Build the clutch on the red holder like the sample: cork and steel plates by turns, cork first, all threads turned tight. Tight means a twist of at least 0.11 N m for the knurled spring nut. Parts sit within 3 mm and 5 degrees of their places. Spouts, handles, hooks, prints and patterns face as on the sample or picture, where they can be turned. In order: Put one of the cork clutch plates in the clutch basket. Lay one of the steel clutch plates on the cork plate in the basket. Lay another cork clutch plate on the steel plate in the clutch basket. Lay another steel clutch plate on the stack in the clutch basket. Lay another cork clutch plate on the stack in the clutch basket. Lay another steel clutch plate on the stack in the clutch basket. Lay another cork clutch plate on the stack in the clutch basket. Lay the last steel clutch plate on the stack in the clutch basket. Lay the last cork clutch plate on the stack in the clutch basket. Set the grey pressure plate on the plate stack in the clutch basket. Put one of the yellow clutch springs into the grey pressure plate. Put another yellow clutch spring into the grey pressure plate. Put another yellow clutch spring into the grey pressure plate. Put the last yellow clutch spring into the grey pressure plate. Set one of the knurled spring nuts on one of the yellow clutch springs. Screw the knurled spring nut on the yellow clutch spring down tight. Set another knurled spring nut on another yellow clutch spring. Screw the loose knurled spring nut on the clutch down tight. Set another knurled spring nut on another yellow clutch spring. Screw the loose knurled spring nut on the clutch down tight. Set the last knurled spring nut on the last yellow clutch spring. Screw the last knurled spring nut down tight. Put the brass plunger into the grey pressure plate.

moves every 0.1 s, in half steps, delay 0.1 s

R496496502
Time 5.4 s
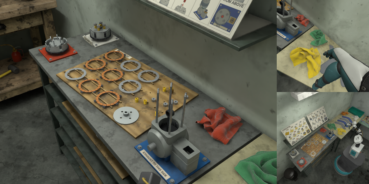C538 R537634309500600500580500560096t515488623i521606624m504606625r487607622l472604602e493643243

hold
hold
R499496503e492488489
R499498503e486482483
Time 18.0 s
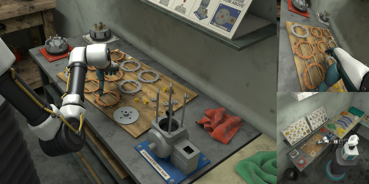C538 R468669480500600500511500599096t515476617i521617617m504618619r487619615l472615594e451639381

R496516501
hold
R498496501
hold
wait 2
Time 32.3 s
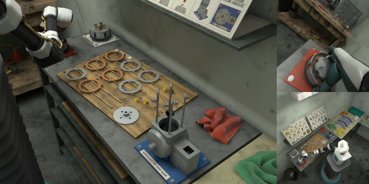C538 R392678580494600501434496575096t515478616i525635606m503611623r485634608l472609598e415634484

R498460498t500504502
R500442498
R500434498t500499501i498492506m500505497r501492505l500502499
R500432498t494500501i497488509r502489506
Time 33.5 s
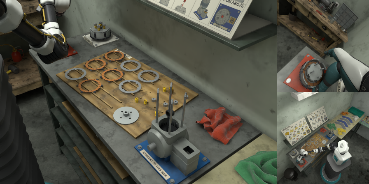C538 R392659580494600500434496575096t514479618i521611622m504615620r487616616l472610598e419631486

Ri500503497 B501499488
Ri500503497 B502497475
Ri500504497 B504495462
Ri500504497 B505493450
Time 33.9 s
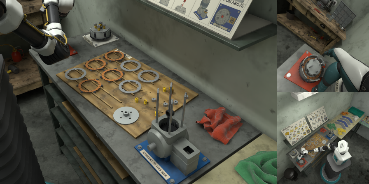C538 R400659579495600501438496578096t515479618i521611622m504615620r487616616l472610598e421631485

Ri500504497 B506492440
Ri501504497 B506491431
Ri501504497 B507491426
Ri501504497 B507490422
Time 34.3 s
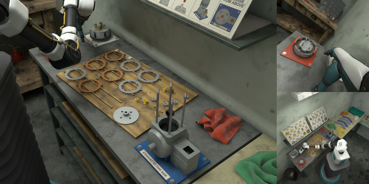C538 R434659570495600502455496589096t515479618i521611622m504615620r487616616l472610598e436631473

Ri500504497 B507490420
Ri500504497 B507490420
Ri500504497 B507491425
Ri500504497 B506491430
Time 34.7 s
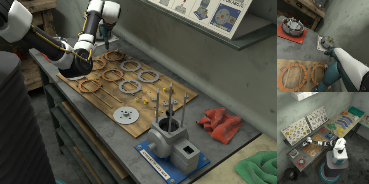C538 R464659555495600503474496596096t515479618i521611622m504615620r487616616l472611598e446631461

Ri500504497 B505492438
Ri500504497 B505493447
Ri500504497 B504495459
Ri500504497 B503497471
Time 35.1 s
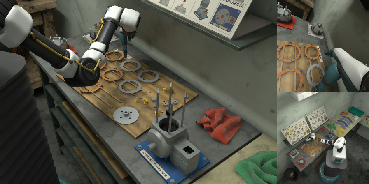C538 R489659535496600504492496600096t515479618i521611622m504615620r487616616l472611598e454631444

Ri500504497 B501498485
Ri501504497
Ri501504497
Ri501504497
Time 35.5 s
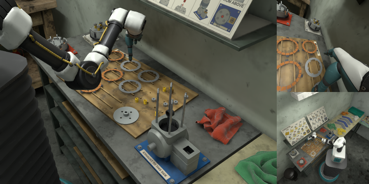C538 R492659532496600504495496600096t515479618i521611622m504615620r487616616l472611598e455631442

Ri500503497
Ri500503497
Ri500503497
Ri500504497
Ri500504497
Ri500504497
Ri500504497
R500496497498502499500t500502501i500502498m500498501r500498501l500501500
R512496489495506496500i500502498
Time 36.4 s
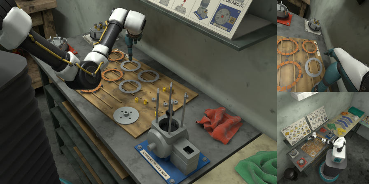C538 R493659532496600503495496600096t515479618i521611622m504615620r487616616l472611597e455631442

R528498480495512493500m500499501
R550504467495522493500i501502498r500499501
R563514459497526497500i501502498
R560536459498526499500
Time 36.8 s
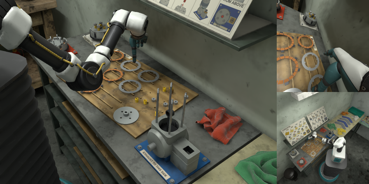C538 R502661526500600501508500600096t515481619i521608623m504614621r487614618l472612597e458630438

R549552466503522497500i500502498l500499501
R537554474505518497500i500502498
R528540480507512498500i500502498
R518526486507508498500i500502498
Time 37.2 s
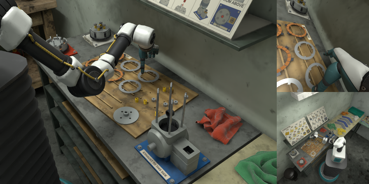C538 R511670521501600503520497598096t515481619i521606624m504614621r487614618l472611598e459631433

R509516489504506498500i500502498
R504506495i500507496
Ri500502498
R497496500i500508496
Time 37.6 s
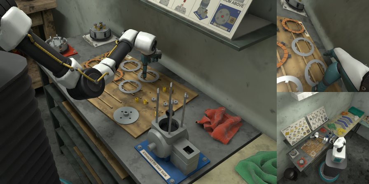C538 R513674520501600505524494597096t515481619i521606624m504614621r487614618l472611598e459631430

Ri500503498
R496500499i501507496
R496516499500498500500i500502498
R494532498i500502498
R494534500503498500500i500502498
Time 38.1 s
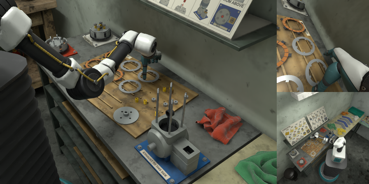C538 R513677519501600505523495597096t515481619i521607624m504614621r487614618l472611598e459631430

R497530503i500503498
R499522504i501507496
R499514504i500503498
Ri501507496
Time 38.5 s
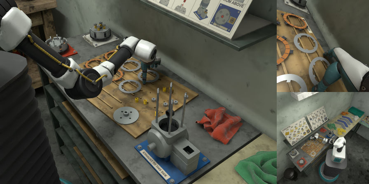C538 R513683520501600506522493597096t515481619i521606624m504614621r487614618l472611598e457632432

Ri500502498
hold
R497500500500500500500i500502498
Ri500507496
Ri500503498
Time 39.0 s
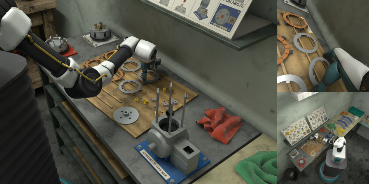C538 R513683520501600506522494597096t515480619i521605624m504614621r487614618l472611598e457632433

R497498497t500502501i501507496
R497496497i500502498
Ri500503498
Ri500502498
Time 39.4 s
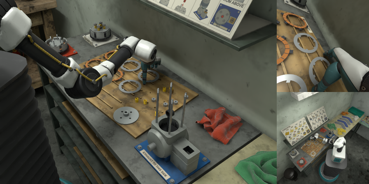C538 R513683520501600506522494597096t515481619i521606624m504614621r487614618l472611598e457632433

Ri501507496
Ri500503498
Ri501504499m500495503r499505498
Ri502504499m499492502
Ri502503499m499492502r499505498
Ri501503498m499492501r499503499
